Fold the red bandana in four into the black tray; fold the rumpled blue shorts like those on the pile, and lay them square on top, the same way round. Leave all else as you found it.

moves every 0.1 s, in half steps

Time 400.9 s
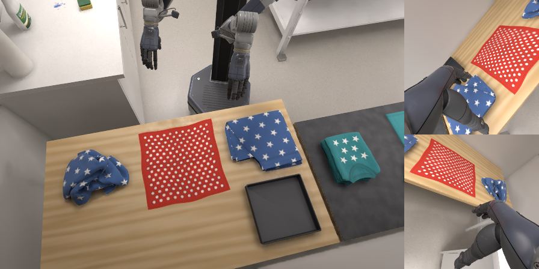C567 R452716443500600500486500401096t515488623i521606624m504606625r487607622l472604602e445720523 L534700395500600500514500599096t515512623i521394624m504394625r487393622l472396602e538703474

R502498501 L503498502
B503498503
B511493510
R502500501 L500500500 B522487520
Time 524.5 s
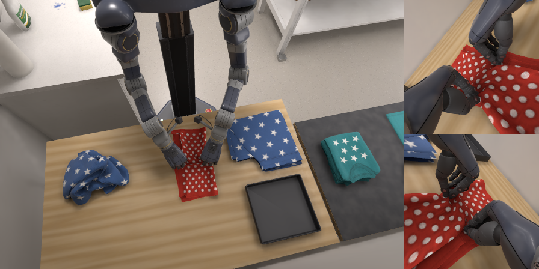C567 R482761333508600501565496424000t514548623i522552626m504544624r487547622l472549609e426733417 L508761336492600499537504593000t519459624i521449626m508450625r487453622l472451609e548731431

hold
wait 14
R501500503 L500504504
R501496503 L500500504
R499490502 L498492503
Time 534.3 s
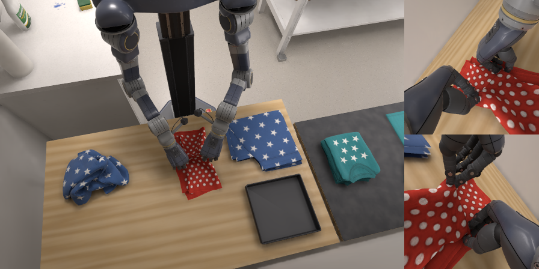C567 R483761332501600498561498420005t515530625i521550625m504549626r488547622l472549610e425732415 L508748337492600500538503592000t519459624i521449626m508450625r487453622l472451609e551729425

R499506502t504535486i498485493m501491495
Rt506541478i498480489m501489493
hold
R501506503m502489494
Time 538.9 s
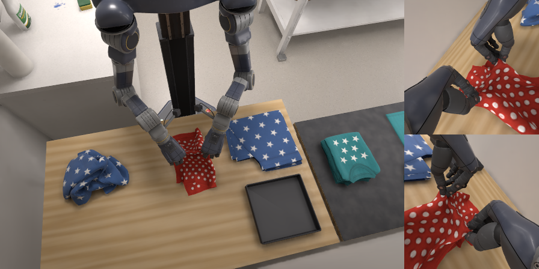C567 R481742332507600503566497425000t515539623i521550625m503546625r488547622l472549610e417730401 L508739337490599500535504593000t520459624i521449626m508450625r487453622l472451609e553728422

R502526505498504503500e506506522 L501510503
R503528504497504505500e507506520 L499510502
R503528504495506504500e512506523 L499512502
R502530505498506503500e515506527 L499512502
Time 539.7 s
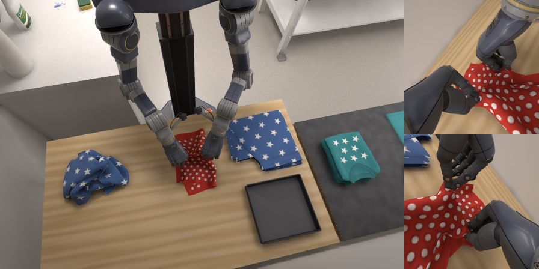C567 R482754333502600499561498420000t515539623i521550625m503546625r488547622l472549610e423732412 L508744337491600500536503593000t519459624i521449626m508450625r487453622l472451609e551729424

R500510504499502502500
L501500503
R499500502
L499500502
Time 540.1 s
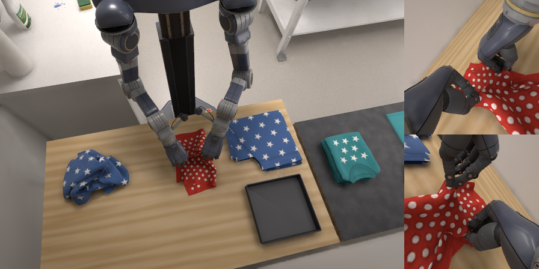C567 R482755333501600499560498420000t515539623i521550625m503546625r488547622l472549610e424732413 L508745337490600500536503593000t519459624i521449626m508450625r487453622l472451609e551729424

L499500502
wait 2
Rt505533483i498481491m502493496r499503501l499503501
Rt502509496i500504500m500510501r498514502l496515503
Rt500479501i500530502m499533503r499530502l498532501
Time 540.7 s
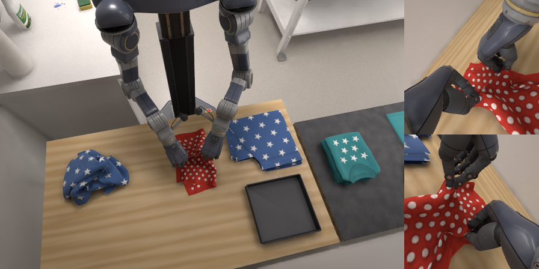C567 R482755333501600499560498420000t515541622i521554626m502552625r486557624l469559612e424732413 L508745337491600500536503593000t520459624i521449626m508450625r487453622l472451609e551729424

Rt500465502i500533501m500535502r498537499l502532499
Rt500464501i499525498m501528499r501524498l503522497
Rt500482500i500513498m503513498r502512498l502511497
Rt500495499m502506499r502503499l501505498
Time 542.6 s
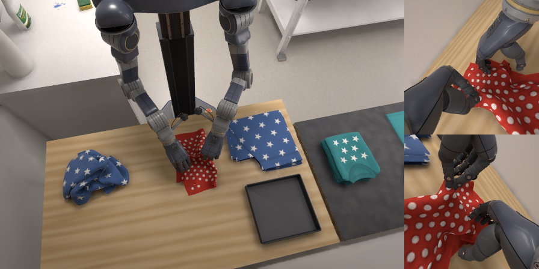C567 R482754333501600499560498420067t515506625i521588626m504588626r487588622l473590609e424732413 L508745337491600500536503593000t520459624i521449626m508450625r487453622l472451609e551729424

hold
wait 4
R501504503
R500508504
R498512503
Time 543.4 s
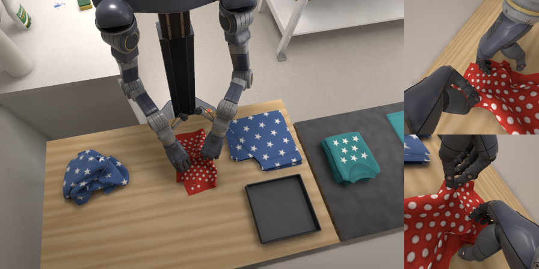C567 R482755333501600499560498420067t515506625i521588626m504588626r487588622l473590609e424732414 L508745337491600500536503593000t520459624i521449626m508450625r487453622l472451609e551729424

R497514505
R497516505498500499500
R497514505
R498512503
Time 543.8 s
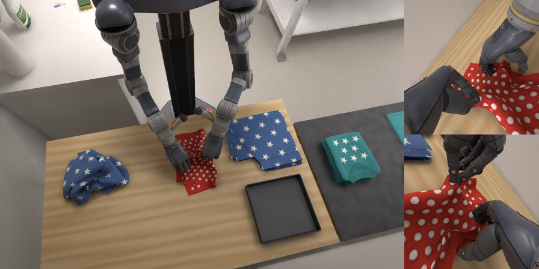C567 R482758334501600498560498420067t515506625i521588626m504588626r487588622l473590609e428733418 L508745337491600500536503593000t520459624i521449626m508450625r487453622l472451609e551729424

R498510503
R498506503
R499502502
hold
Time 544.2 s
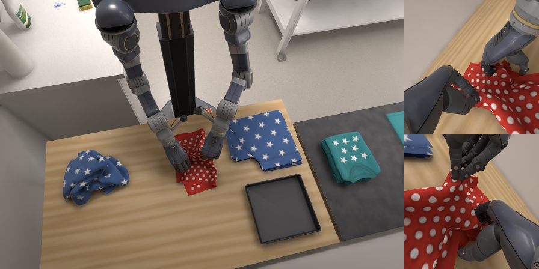C567 R481760334501600498560498420067t515506625i521588626m504588626r487588622l473590609e429733420 L508745337491600500536503593000t520459624i521449626m508450625r487453622l472451609e551729424

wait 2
Rt500504500i500497500m500495500r500495500l500496500
hold
Rt500504500i500497500m500495500r500495500l500496500
Rt500504500i500496500m500495500r500495500l500495500
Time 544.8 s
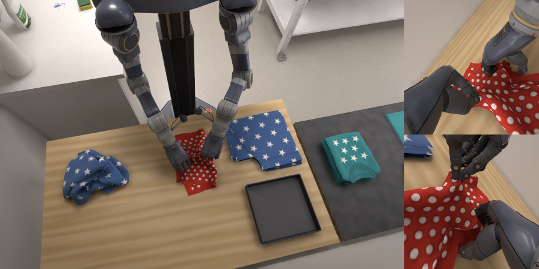C567 R482760334501600498560498420059t515510625i521585626m504583626r487583622l473585609e429733420 L508745337491600500536503593000t520459624i521449626m508450625r487453622l472451609e551729424

Rt500504500i500496500m500495500r500495500l500495500
Rt500504500i500496500m500495500r500495500l500495500
Rt500504500i500495500m500494500r500495500l500495500
Rt500504500i500495500m500494500r500495500l500495500
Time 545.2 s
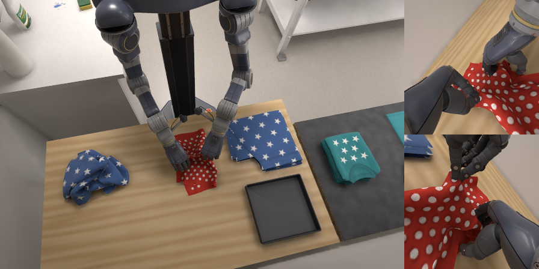C567 R482760334501600498560498420050t515514625i521580626m504577626r487577622l473579609e429733420 L508745337491600500536503593000t520459624i521449626m508450625r487453622l472451609e551729424

Rt500504500i500495500m500494500r500495500l500495500
Rt500504500i500494500m500494500r500495500l500495500
Rt500505500i500494500m500494500r500494500l500495500
Rt500505500i500494500m500494500r500495500l500495500
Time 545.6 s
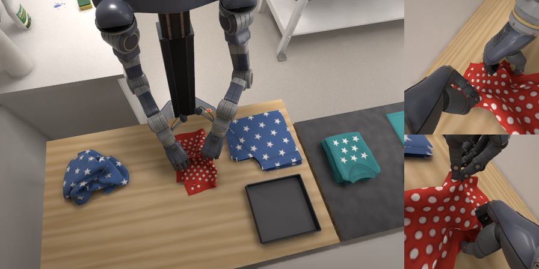C567 R482760334501600498560498420036t515519625i521572626m504568626r487570622l473572609e429733420 L508745337491600500536503593000t520459624i521449626m508450625r487453622l472451609e551729424

Rt500505500i500494500m500494500r500494500l500495500
Rt500505500i500493500m500494500r500494500l500495500
Rt500505500i500493500m500494500r500494500l500495500
Rt500506500i500493500m500494500r500494500l500495500
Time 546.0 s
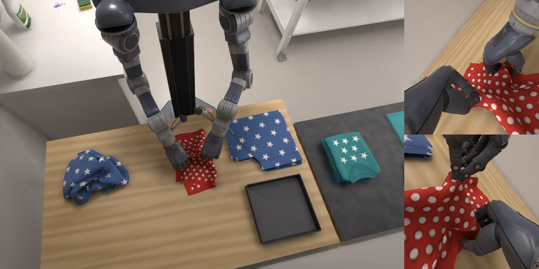C567 R482760334501600498560498420022t515525625i521564626m504561626r487562622l472565609e429733420 L508745337491600500536503593000t520459624i521449626m508450625r487453622l472451609e551729424

Rt500506500i500493500m500494500r500494500l500495500
Rt500506499i500493499m500494499r500494500l500495500
Rt500506499i500492499m500493499r500494500l500495500
Rt500506500i500493500m500494500r500494500l500495500
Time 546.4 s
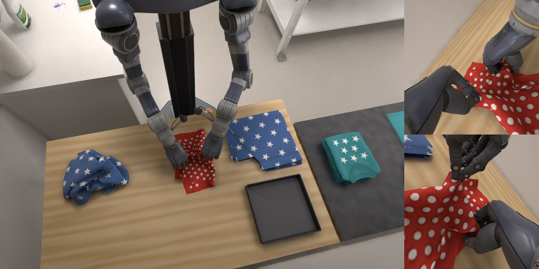C567 R482760334501600498560498420007t515532624i521555625m504553625r487555622l472559609e429733420 L508745337491600500536503593000t520459624i521449626m508450625r487453622l472451609e551729424

Ri500495500m500495500r500494500l500495500
Rt500505500i500493498m500495499r500494499l500494500
Rt500508499m500496499l500494500
Rt500505499i500498499m500498499l501495500
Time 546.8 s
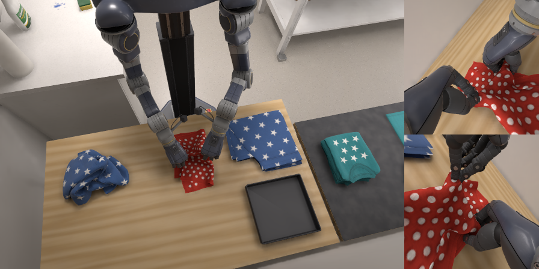C567 R482760334501600498560498420002t515533626i522550625m504549626r487547621l472552609e429733420 L508745337490600500536503593000t520459624i521449626m508450625r487453622l472451609e551729424

Rt501520493i498491496m501494497
Rt503534484i497482492m501490494
Rt506543476i497476488m501487492
hold
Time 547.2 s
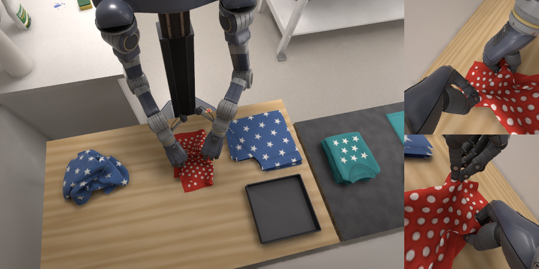C567 R482760334501600498560498420000t515536625i522551626m504550626r487547621l473549609e429733420 L508745337490600500536503593000t520459624i521449626m508450625r487453622l472451609e551729424

hold
hold
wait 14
R499496502501498498500
R499488502
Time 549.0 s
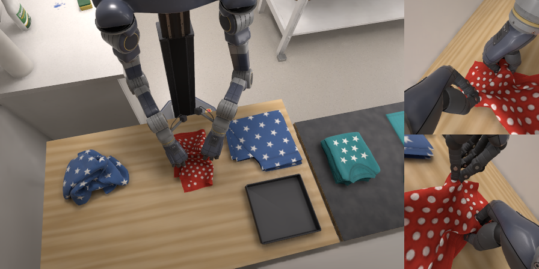C567 R482759334502600498561498420000t515536625i522551626m505550626r487547621l473549609e429733420 L508745337490600500536503593000t519459624i521449626m508450625r487453622l472451609e551729424

R498480499503498499500 L499498502
R498472499504496497500 L499496502
R497466498503494495500 L499494502
R498462499503494495500 L499492502
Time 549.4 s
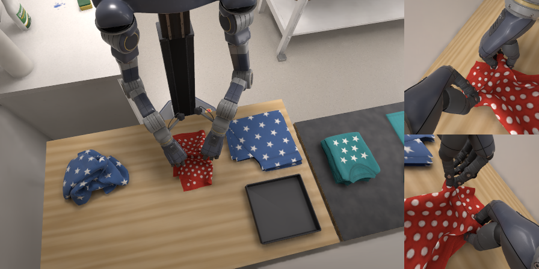C567 R481753334504600501563498422000t515536625i522551626m505550626r487547621l473549609e424732414 L508744337491600500536503593000t520459624i521449626m508450625r487453622l472451609e551729424

R498458499504494497500 L501490503
R498458499504496497500 L501486503
R498460499502496497500 L501480503
R501460498500496496500e475490463 L500474504
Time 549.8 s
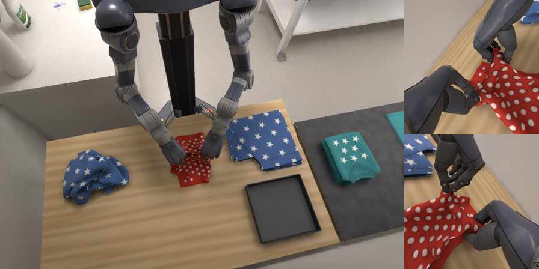C567 R481744333506600503566498425000t515536625i522551626m505550626r487547621l473549609e419731405 L508741337491600500536503593000t520459624i521449626m508450625r487453622l472451609e552729423

R499464497500496496500 L500474504
R498470499 L501476503
R500478500501498498500 L501480503
R500484500 L501486503
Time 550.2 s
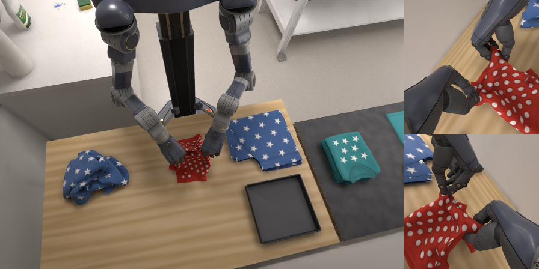C567 R481739332508600504567497426000t516536625i522551626m505550626r487547621l473549609e415729399 L508736337491600500536503593000t520459624i521449626m508450625r487453622l472451609e554727420

R499492502501500498500 L499492502
L499496502
hold
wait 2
R500496500498500499500 L501494503e509496496
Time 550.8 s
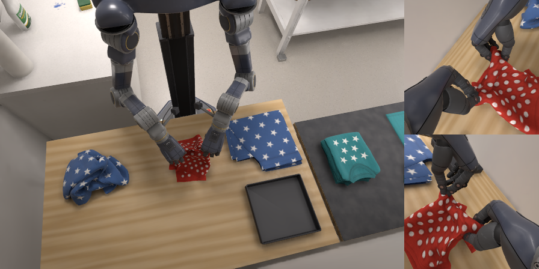C567 R481738333509600504567497426000t516536625i522551626m505550626r487547621l473549609e415729399 L508735337491600500536503593000t520459624i521449626m508450625r487453622l472451609e554727419

R500490500 L503484502497498501500
R500482500497500498500 L506474501496498503500
R501476498495500497500 L507466499495498502500
R503468495493500496500 L508456498495496502500
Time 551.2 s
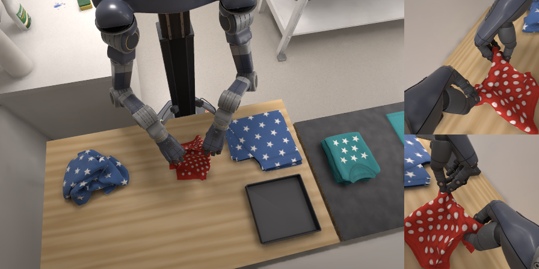C567 R481735332510599501567494426000t516536625i522551626m505550626r487547621l473549609e415728397 L509730337490599497534506594000t520459624i521449626m508450625r487453622l472451609e556726418

R504462493494500494500 L509450496492496502500
R503458490494500494500 L510448494492498502500
R504456489492500493500 L510448494492496502500
R505454487492500493500 L509450491491496504500
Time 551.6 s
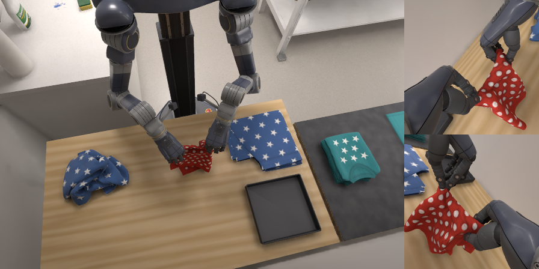C567 R482727329514599497566488426000t516536625i522551626m505550626r487547621l473549609e413726392 L511721336488599492532511594000t520459624i521449626m508450625r487453622l472451609e558723413

R506454485492502493500 L508452491489498503500
R505458487492502493500i497475487 L508456491489498503500
R504464489494502494500 L507464492492496502500
R503474490496502495500 L505476496495498502500
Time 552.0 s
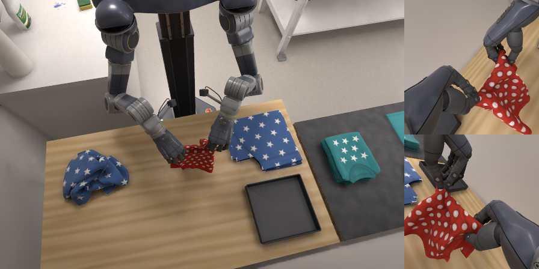C567 R484717325519598491565481426000t515536625i521551626m505550626r487547621l473549609e412723386 L513710333486598484529519594000t520459624i521449626m508451625r487453622l472451609e560721409

R503484495 L504484497
R501490498498500499500 L501490498497500501500
Re493496496
hold
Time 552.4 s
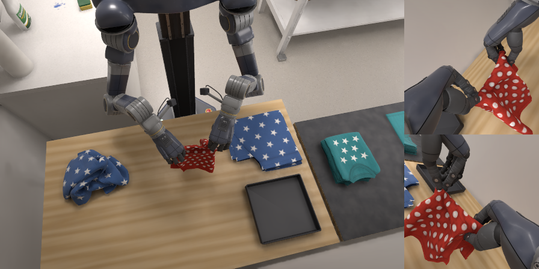C567 R484715324520597490564479426000t515536625i521551626m505550626r487547621l473549609e411722384 L513708332486597483529521593000t520459624i521449626m508451625r487453622l472451609e560720408

hold
L501500503
hold
hold
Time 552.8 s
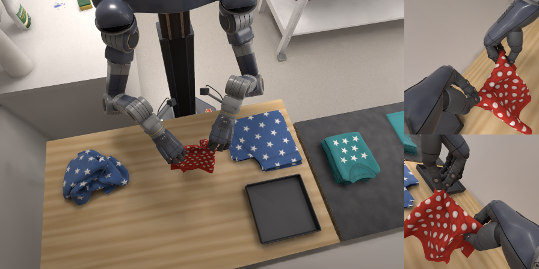C567 R484715324520597490564479426000t515536625i521551626m505550626r487547621l473549609e411722384 L513708332486597483529521593000t520459624i521449626m508451625r487453622l472451609e560720408

hold
hold
hold
hold
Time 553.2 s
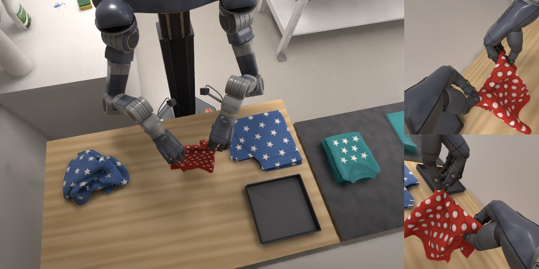C567 R484715324520597490564479426000t515536625i521551626m505550626r487547621l473549609e411722384 L513708332486597483529521593000t520459624i521449626m508451625r487453622l472451609e560720408

hold
hold
hold
hold
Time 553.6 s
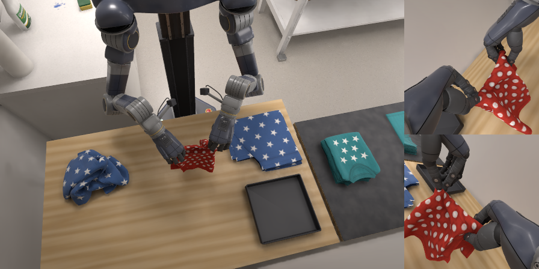C567 R484715324520597490564479426000t515536625i521551626m505550626r487547621l473549609e411722384 L513708332486597483529521593000t520459624i521449626m508451625r487453622l472451609e560720408

hold
hold
hold
hold
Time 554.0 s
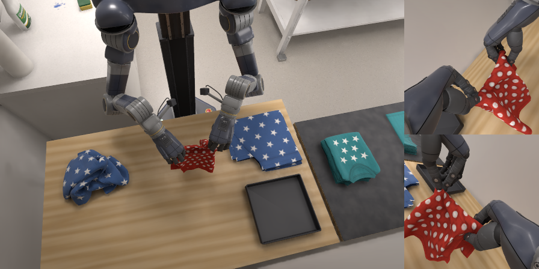C567 R484715324520597490564479426000t515536625i521551626m505550626r487547621l473549609e411722384 L513708332486597483529521593000t520459624i521449626m508451625r487453622l472451609e560720408

B501501500
B506508500
R501500503 B514520500
B522533500
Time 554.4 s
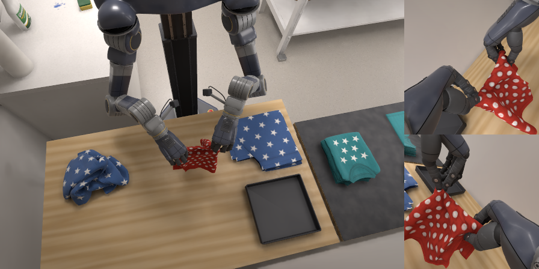C567 R489715322521597489564478426000t515536625i521551626m505550626r487547621l473549609e415722382 L518708330486597482529521593000t520459624i521449626m508451625r487453622l472451609e565720406

B528541500
B531546500
B532548500
B530545500
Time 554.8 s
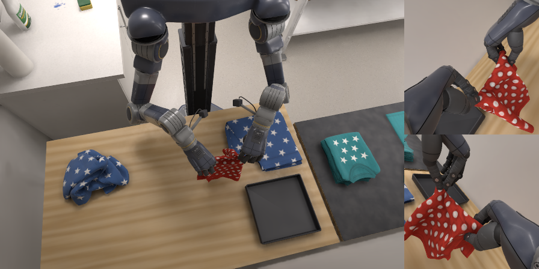C567 R514715313520597490564479426000t515536625i521551626m505550626r487547621l473549609e437722374 L543708320485597483529521593000t520459624i521449626m508450625r487453622l472451609e587720398

B526538500
B520529500
B512518500
hold
